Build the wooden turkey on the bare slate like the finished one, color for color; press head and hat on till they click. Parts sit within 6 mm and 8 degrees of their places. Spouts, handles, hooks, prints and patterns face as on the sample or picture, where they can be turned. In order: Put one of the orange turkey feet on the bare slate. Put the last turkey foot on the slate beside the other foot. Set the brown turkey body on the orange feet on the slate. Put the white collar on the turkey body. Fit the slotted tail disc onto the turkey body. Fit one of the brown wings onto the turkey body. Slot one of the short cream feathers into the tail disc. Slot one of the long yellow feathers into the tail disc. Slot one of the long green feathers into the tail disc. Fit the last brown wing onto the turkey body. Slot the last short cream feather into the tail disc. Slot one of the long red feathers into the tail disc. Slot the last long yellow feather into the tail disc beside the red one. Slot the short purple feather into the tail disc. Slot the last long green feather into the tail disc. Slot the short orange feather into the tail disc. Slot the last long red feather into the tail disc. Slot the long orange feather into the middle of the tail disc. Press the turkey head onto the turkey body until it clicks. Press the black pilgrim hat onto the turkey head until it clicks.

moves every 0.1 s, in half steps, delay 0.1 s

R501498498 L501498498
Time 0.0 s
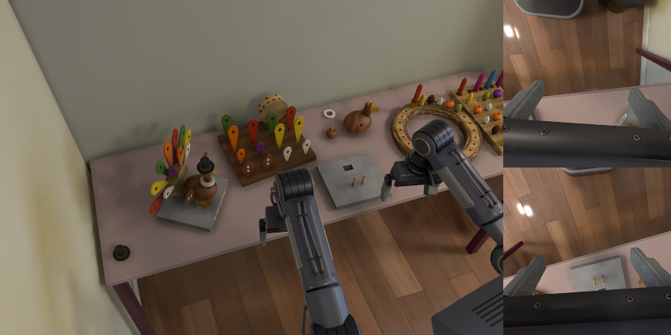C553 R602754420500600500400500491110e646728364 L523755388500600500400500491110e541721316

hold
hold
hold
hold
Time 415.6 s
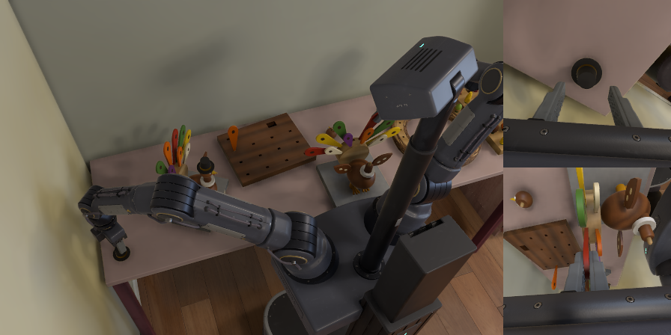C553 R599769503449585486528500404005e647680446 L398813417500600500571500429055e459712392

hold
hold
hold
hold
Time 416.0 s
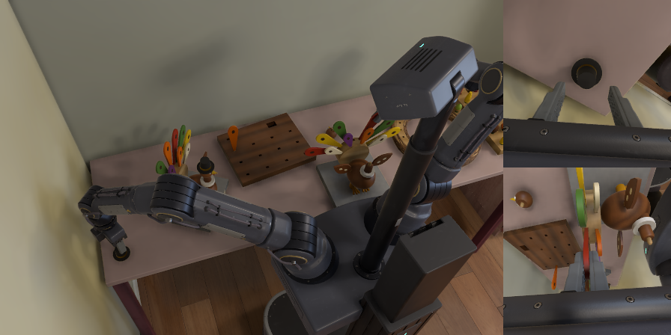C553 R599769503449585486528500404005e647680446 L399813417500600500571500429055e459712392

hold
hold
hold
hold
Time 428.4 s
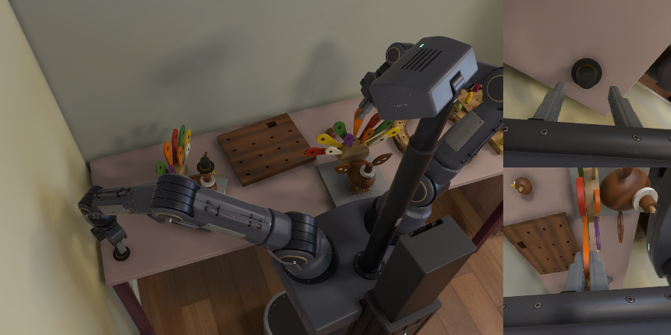C553 R584761499464593490527500404005e648680445 L399813417500600500571500429055e459712392

R503510497
R503510499
R503512499
R503516499
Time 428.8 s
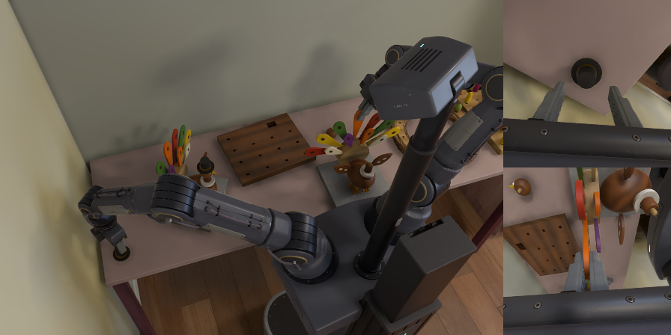C553 R584763499464593490528500404005e648680445 L399813417500600500571500429055e459712392

R503518499
R503500499
hold
hold
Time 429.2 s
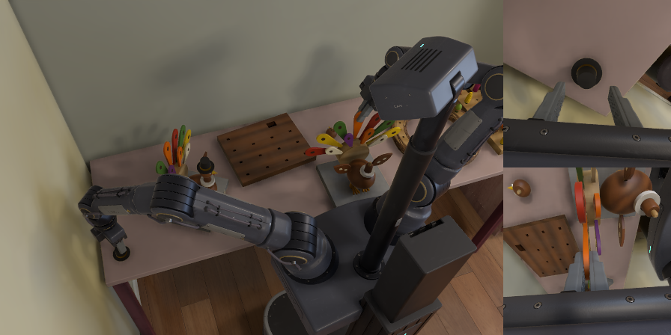C553 R584764499464593490527500404005e648680446 L398813417500600500571500429055e459712392

R503496499
hold
hold
hold
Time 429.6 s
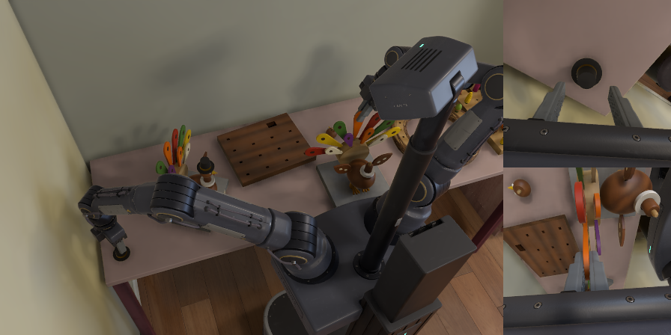C553 R584764499464593490528500404005e648680445 L399813417500600500571500429055e459712392

hold
hold
hold
hold
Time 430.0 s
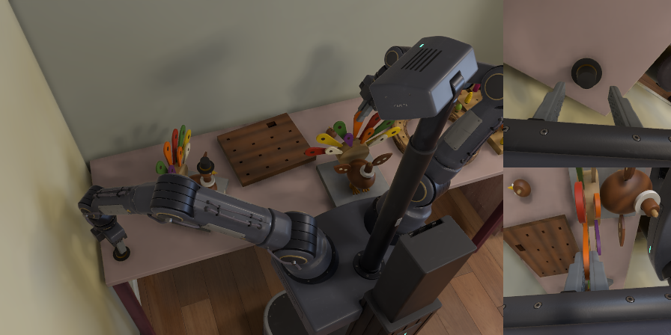C553 R584764499464593490528500404005e648680445 L399813417500600500571500429055e459712392

hold
R503498499
R503504499
R503508499
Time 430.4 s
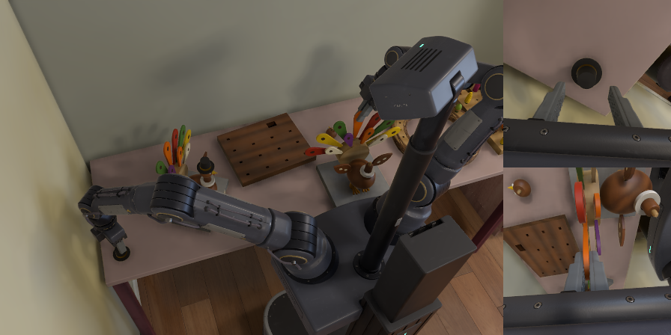C553 R584764499464593490528500404005e648680446 L399813417500600500571500429055e459712392

R503512499
R503516499
R503520499
R503522497
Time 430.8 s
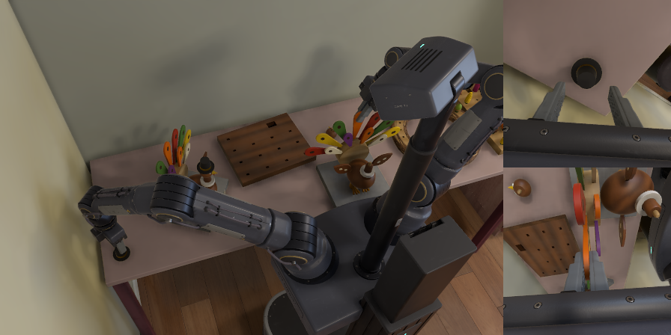C553 R584765499464593490528501404005e647680446 L398813417500600500571500429055e459712392

R503522497
R503518497
hold
R503500499
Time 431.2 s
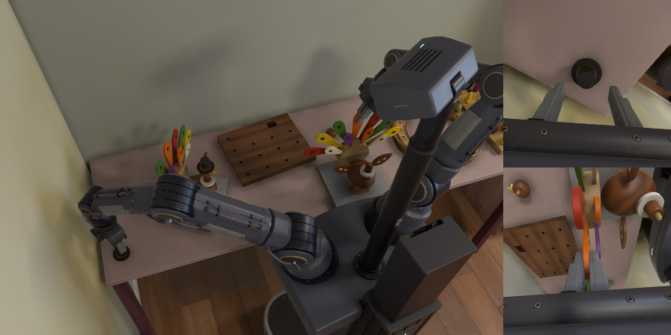C553 R584766499464593490528501404005e647680446 L398813417500600500571500429055e459712392

hold
hold
L503498499
hold
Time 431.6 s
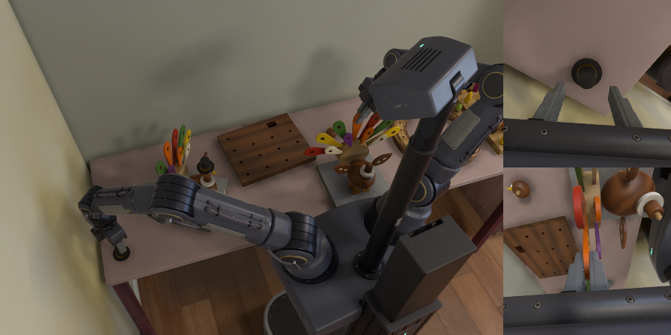C553 R584766499464593490528500404005e647680447 L398813417500600500571500429055e459712392

hold
hold
hold
hold
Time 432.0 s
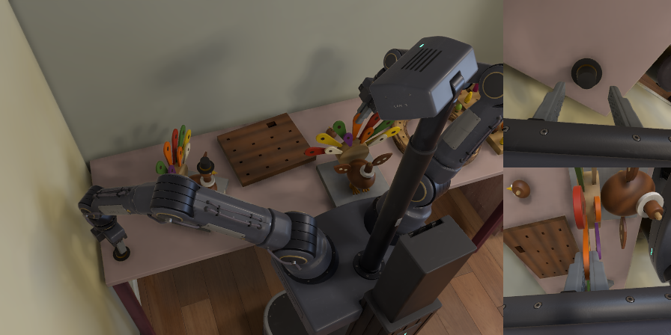C553 R584766499464593490528500404005e647680446 L399813417500600500571500429055e459712392

hold
hold
hold
hold
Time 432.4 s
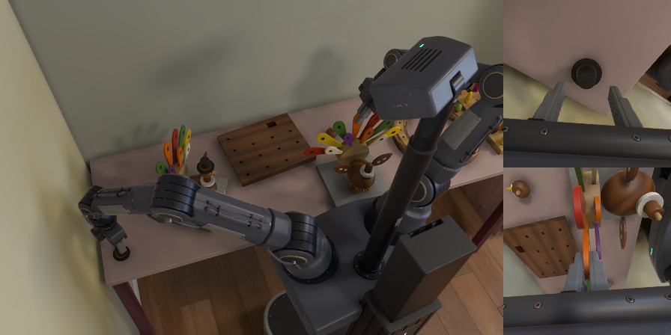C553 R584766499464593490528500404005e647680446 L399813417500600500571500429055e459712392

hold
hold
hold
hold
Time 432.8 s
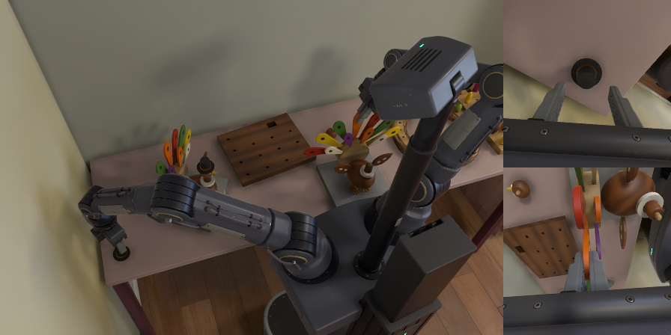C553 R584766499464593490528500404005e647680446 L399813417500600500571500429055e459712392

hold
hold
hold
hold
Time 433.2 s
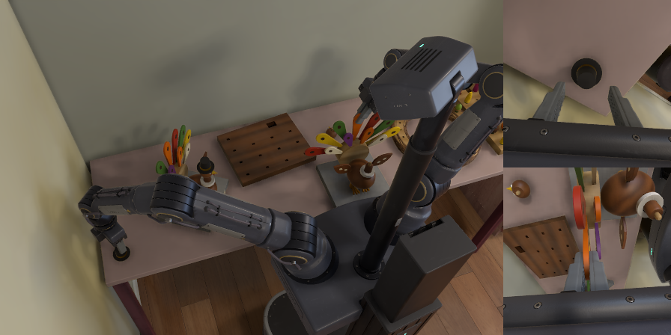C553 R584766499464593490528500404005e647680446 L399813417500600500571500429055e459712392

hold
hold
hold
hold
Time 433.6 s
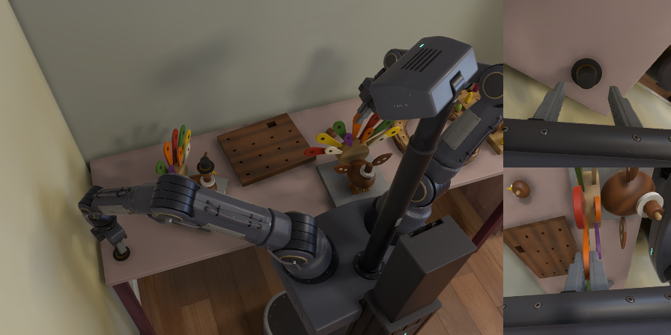C553 R584766499464593490528500404005e647680446 L399813417500600500571500429055e459712392

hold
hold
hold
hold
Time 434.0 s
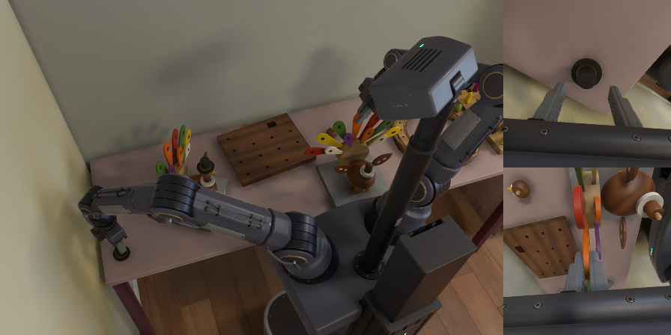C553 R584766499464593490528500404005e647680446 L399813417500600500571500429055e459712392

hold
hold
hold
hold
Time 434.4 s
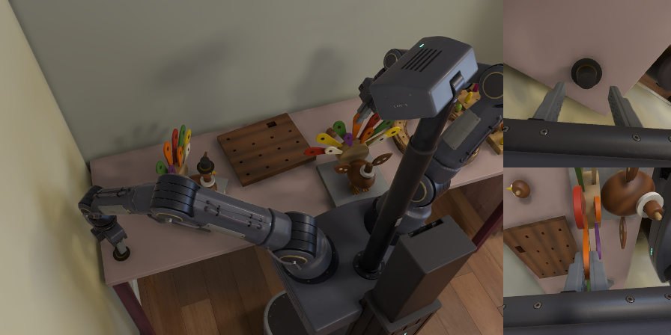C553 R584766499464593490528500404005e647680446 L399813417500600500571500429055e459712392

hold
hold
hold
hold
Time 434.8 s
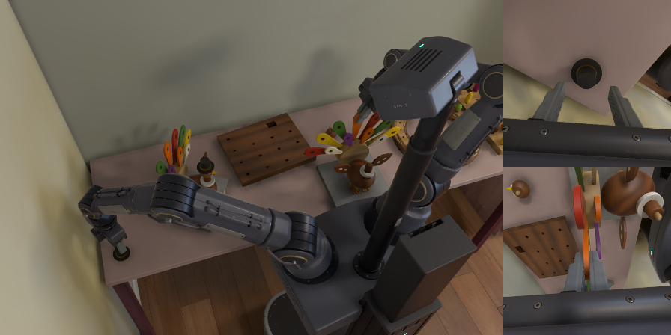C553 R584766499464593490528500404005e647680446 L399813417500600500571500429055e459712392

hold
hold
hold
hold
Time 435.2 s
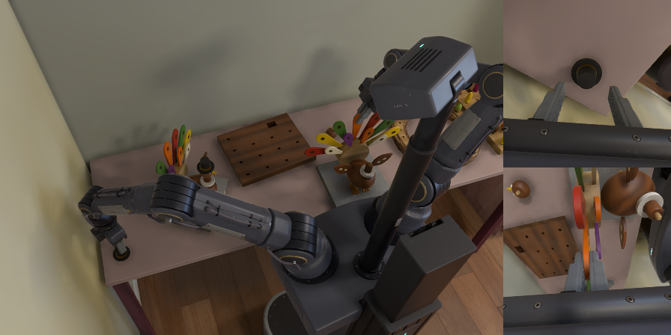C553 R584766499464593490528500404005e647680446 L399813417500600500571500429055e459712392

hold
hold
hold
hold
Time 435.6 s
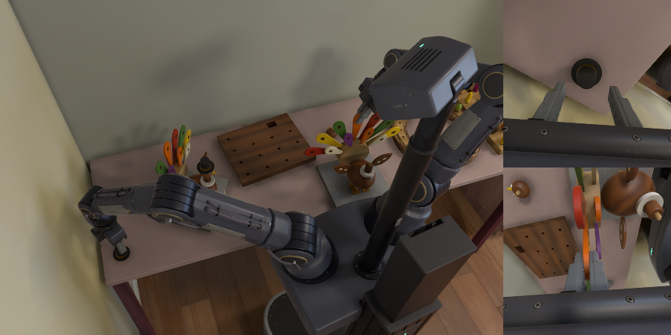C553 R584766499464593490528500404005e647680446 L399813417500600500571500429055e459712392

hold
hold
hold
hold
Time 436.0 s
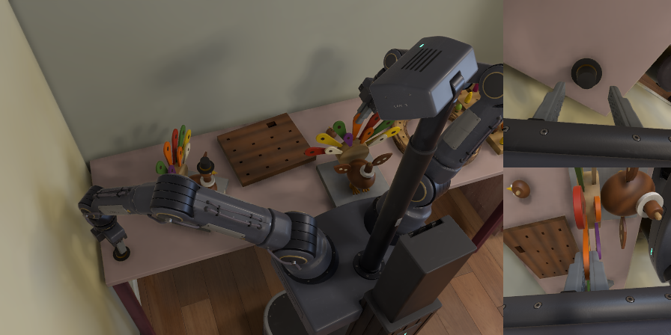C553 R584766499464593490528500404005e647680446 L399813417500600500571500429055e459712392

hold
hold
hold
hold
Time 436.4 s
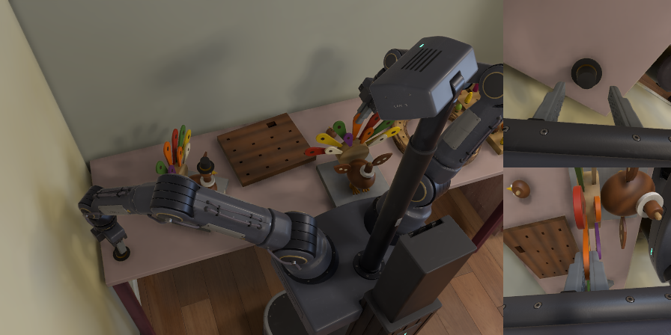C553 R584766499464593490528500404005e647680446 L399813417500600500571500429055e459712392

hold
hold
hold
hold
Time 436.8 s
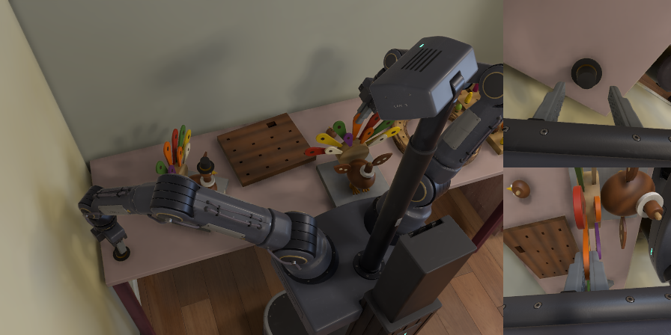C553 R584766499464593490528500404005e647680446 L399813417500600500571500429055e459712392

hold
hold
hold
R505500498
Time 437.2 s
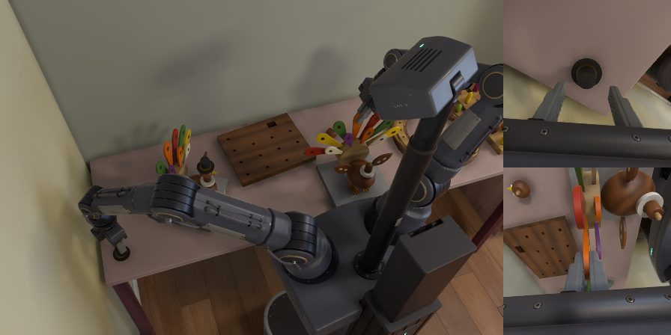C553 R584766499464593490528500404005e647680446 L399813417500600500571500429055e459712392

R506500496500500500510
R506500496
hold
hold
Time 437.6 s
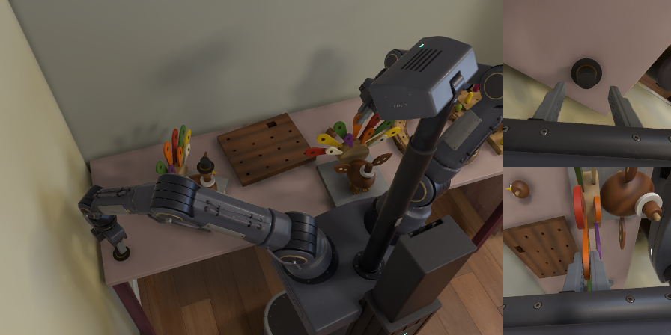C553 R584766499464593490528500404015e647680446 L399813417500600500571500429055e459712392

R503498499
R506488500
R512476502
R517460506
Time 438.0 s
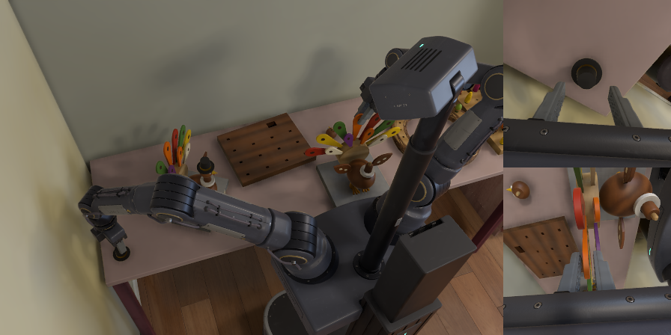C553 R585763499464593490527500404015e648680445 L399813417500600500571500429055e459712392

R519448513500498500508
R510450533503492497500
R495462556506486494500
R480480576508482490500
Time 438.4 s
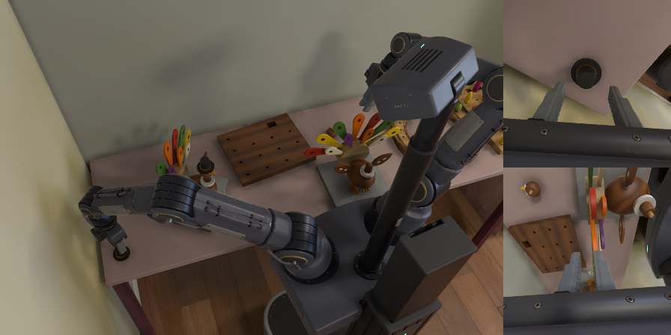C553 R587753506467594490533502406023e646680447 L399813417500600500571500429055e459712392

R471498589511478487500
R466526590514474486500
R469550582514472486500
R477574566512472485500
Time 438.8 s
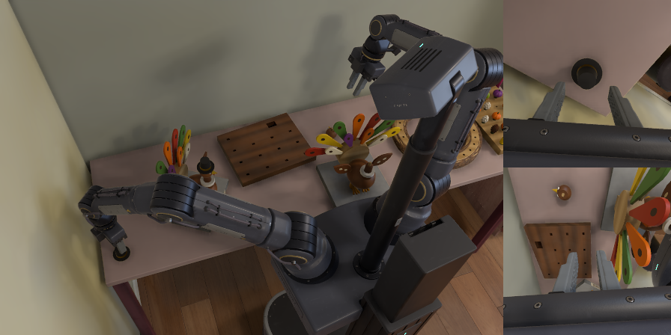C553 R580758526479597493551505414023e631681465 L398813417500600500571500429055e459712392

R487592550512472485500
R492602535511472487500
R495604526509474486500
R498604523509476486500
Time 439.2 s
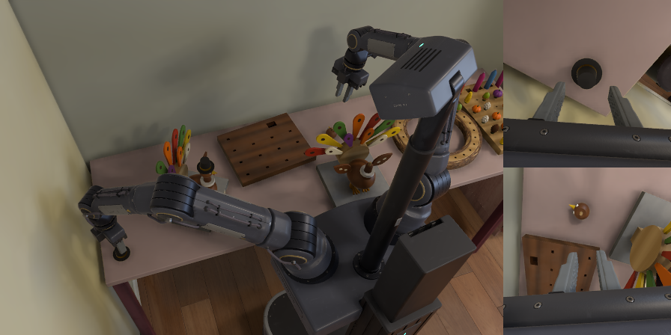C553 R577780535491600496568503427023e620687478 L399813417500600500571500429055e459712391

R497602520508478488500
R499594515505482491500e454532541
R500578511505488493500
R502554507503494497500
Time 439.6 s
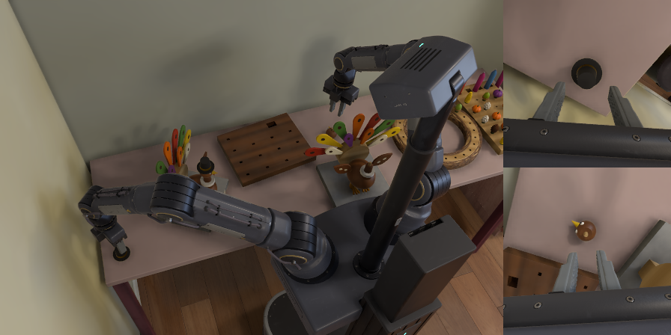C553 R576801539500600500578500437023e611694487 L398813417500600500571500429055e459712391

R502530501503498499500
R503514499
hold
hold
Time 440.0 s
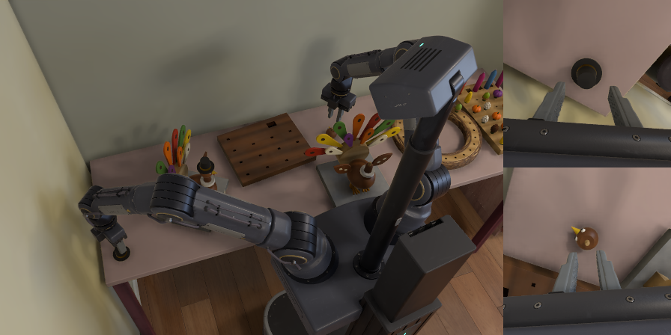C553 R576805539500600501578500438023e609695489 L399813417500600500571500429055e459712391

hold
hold
hold
hold
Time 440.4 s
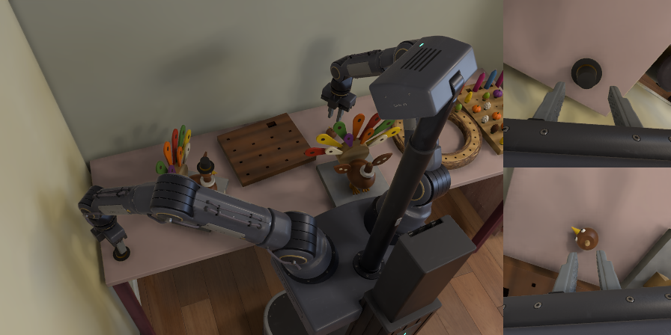C553 R576805539500600501578500438023e609695489 L398813417500600500571500429055e459712391

hold
hold
hold
hold
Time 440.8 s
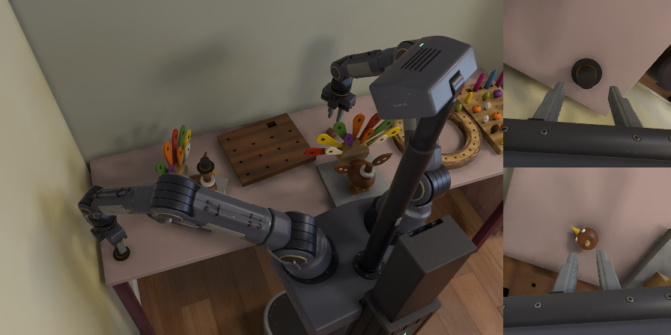C553 R576805539500600501578500438023e609695489 L399813417500600500571500429055e459712391

hold
hold
hold
hold
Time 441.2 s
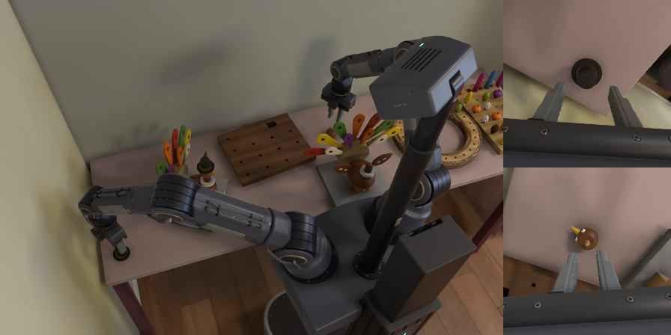C553 R576805539500600501578500438023e609695489 L399813417500600500571500429055e459712391

hold
hold
R503508499
R503518499
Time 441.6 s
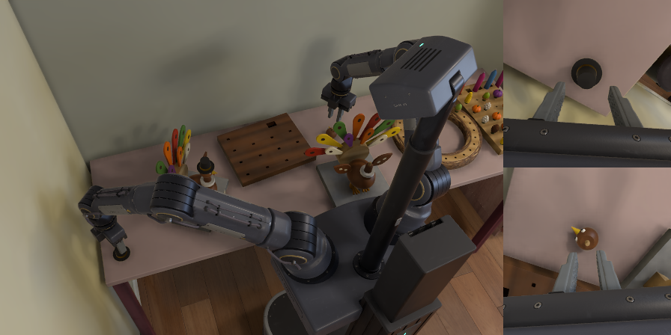C553 R576806539500600501578500438023e609696489 L399813417500600500571500429055e459712391

R503532499499498502500
R501540498499496502500
R502544501
R503544499500498500500
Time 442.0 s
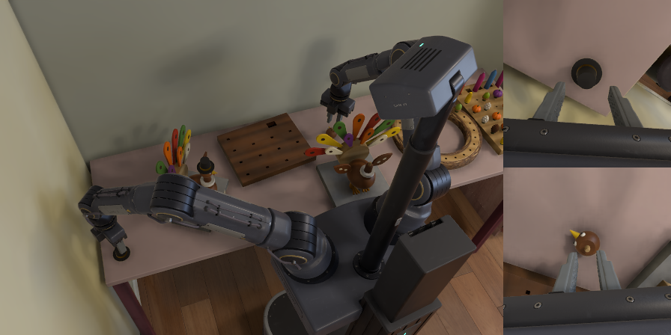C553 R576814539500600500579500439023e607700493 L399813417500600500571500429055e459712391

R503536499
R503524499500498500500
R503510499
hold
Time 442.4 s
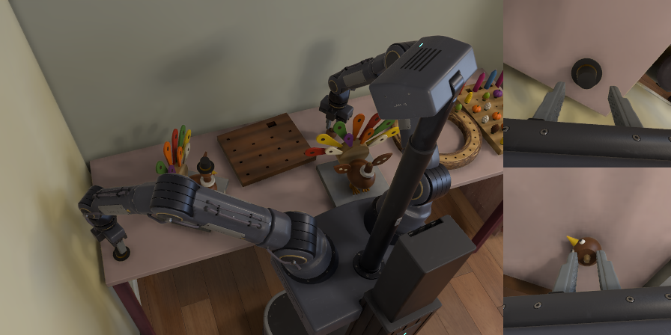C553 R576820539500600500580500440023e606703496 L399813417500600500571500429055e459712391

hold
R502498501502500501476
hold
R503498499500500500500
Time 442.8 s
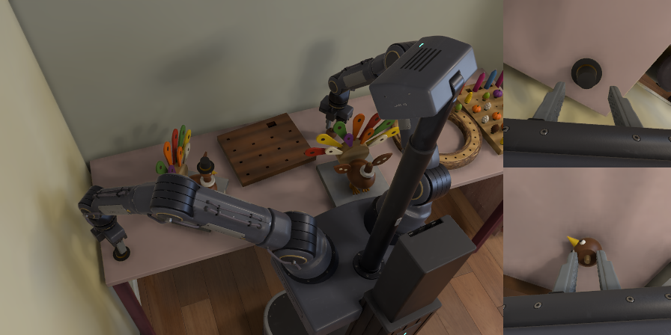C553 R576820539500600501580501440023e606702495 L399813417500600500571500429055e459712391

hold
hold
hold
hold
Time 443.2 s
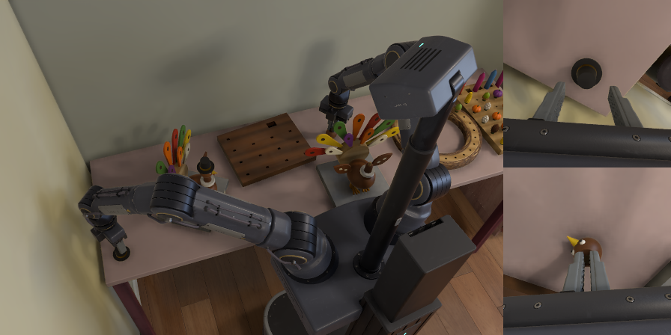C553 R576820539500600501580500440007e606702495 L399813417500600500571500429055e459712391

R503488499
R503474499500502500500
R501454496500508500500
R505436493500516500500
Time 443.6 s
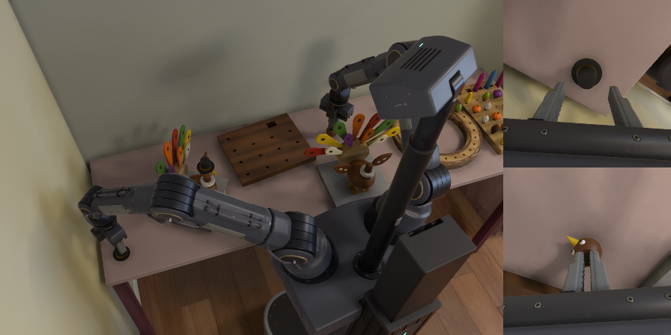C553 R576814539500600501578500438007e607699493 L399813417500600500571500429055e459712391

R506430489500524500500
R505430487500532500500
R505434485500538500500
R505438485500538500500
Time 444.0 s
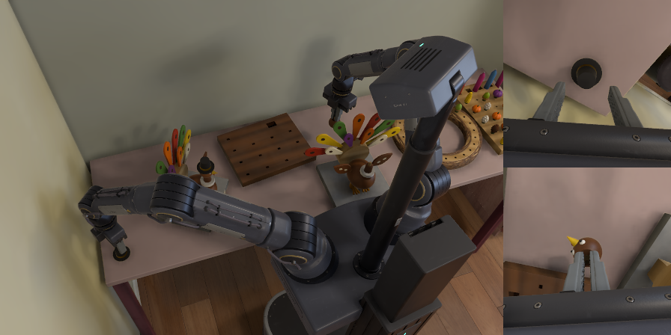C553 R576799536500600501562501422007e610692484 L399813417500600500571500429055e459712391

R507440486500538500500
R507440486497536501500
R507438486499538502500e508478465
R505440485500538500500
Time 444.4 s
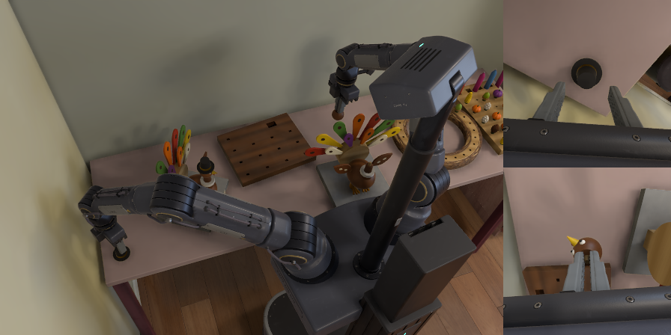C553 R577786533500600501537501407007e613686476 L399813417500600500571500429055e459712391

R505442485500536500500
R507442487500536500500
R507440486500536500500
R505440485500536500500
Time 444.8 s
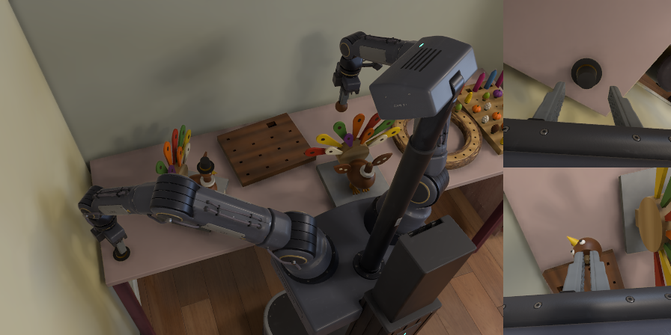C553 R578773530500600501510501400007e617682469 L399813417500600500571500429055e459712391

R505440485498538499500
R505440485498538499500
R507440486500536500500
R507440486500536500500
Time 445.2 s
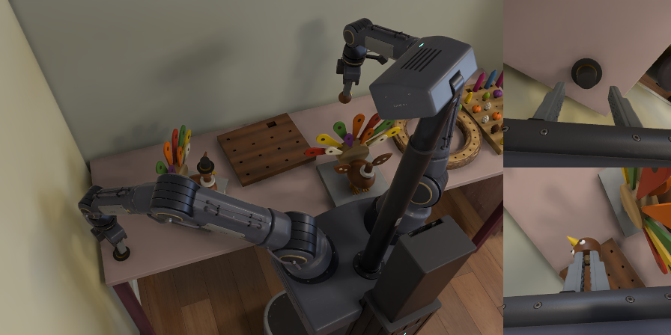C553 R579759527500600501481501402007e620680463 L398813417500600500571500429055e459712392

R507438486499538502500
R507442486499538502500
R507444481500538500500
R508450477500536500500
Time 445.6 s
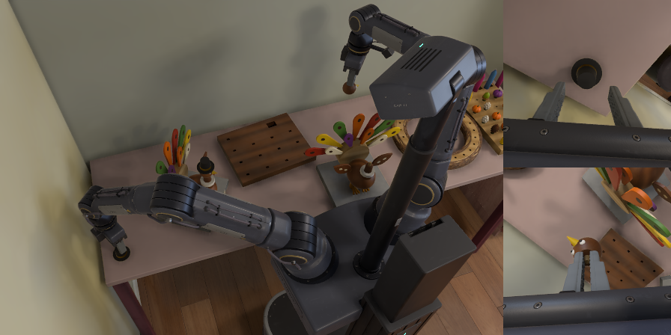C553 R580747524500600501454500411007e624678459 L399813417500600500571500429055e459712392

R509456474500536500500
R513462469500538500500
R513472462500538500500
R513480456500536500500
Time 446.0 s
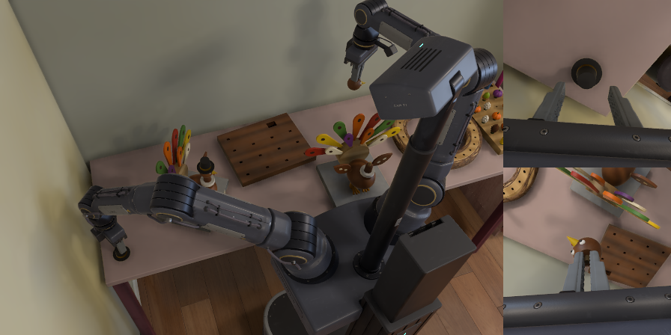C553 R581739518500600501433501426007e627678455 L398813417500600500571500429055e459712392

R516488448498536499500
R518494443499538502500
R519498441499538502500
R519500441500538500500
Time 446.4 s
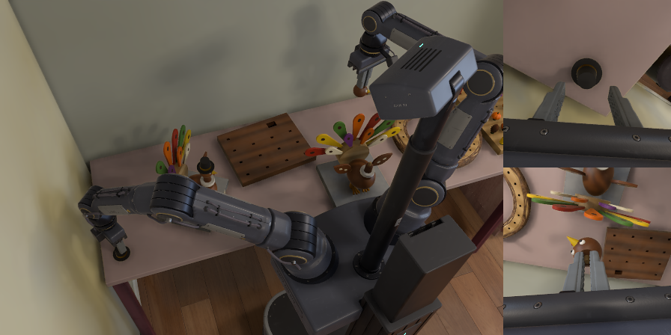C553 R584737505500600501413500451007e640679449 L399813417500600500571500429055e459712392

R519502441498538499500
R518504443498536499500
R517510446500536500500
R516518448500538500500
